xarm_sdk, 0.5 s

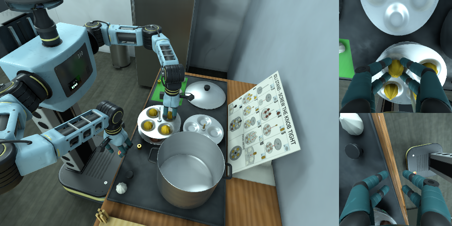R 353 -176 860, 0 -1 -100, -99 17 0, 28, tips 18 -22 131, 19 22 131, -19 22 131, -19 -22 131. L 511 31 911, -1 1 -100, 18 -98 -1, 15, tips 19 17 130, 19 -15 130, -19 -18 131, -19 18 131. Base. Camera 630 -539 1556, -14 66 -74, 96 27 5
right.set_servo_cartesian([353.0, -176.0, 859.7, 179.9, -0.3, -99.9])
right.set_gripper_position(215)
right.move_thumb(18.0, -22.2, 131.0)
right.move_index(18.6, 22.3, 131.3)
right.move_middle(-18.6, 22.1, 131.0)
right.move_ring(-18.6, -22.0, 131.0)
left.set_servo_cartesian([510.7, 31.4, 911.2, -179.6, 0.3, 10.2])
left.set_gripper_position(117)
left.move_thumb(18.7, 16.5, 129.9)
left.move_index(18.6, -15.0, 129.9)
left.move_middle(-18.6, -17.6, 130.7)
left.move_ring(-18.6, 18.2, 130.5)
base.move(0.0, 0.0, 0.0)

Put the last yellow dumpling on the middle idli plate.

right.set_servo_cartesian([352.9, -176.1, 859.7, 179.9, -0.4, -99.9])
right.move_thumb(18.0, -22.3, 131.1)
right.move_index(18.6, 22.5, 131.4)
right.move_middle(-18.6, 21.5, 131.3)
right.move_ring(-18.6, -21.7, 131.2)
left.set_servo_cartesian([511.1, 32.1, 909.0, -179.9, -0.1, 10.2])
left.set_gripper_position(108)
left.move_thumb(18.7, 16.0, 130.4)
left.move_index(18.6, -13.5, 129.9)
left.move_middle(-18.6, -12.1, 128.7)
left.move_ring(-18.6, 12.7, 128.5)
base.move(-0.1, 0.1, 0.0)
